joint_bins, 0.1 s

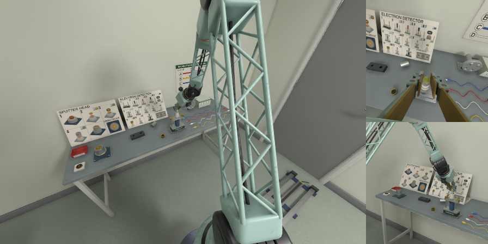R joints 22 34 116 113 19 44, 874 -230 236, 65 6 -75, 10 -99 0, 24. Torso joints 153. Base. Camera 56 168 776, 69 -39 -61, -49 -87 0

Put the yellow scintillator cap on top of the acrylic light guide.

128 128 128 128 128 128 49 128 128 128 128
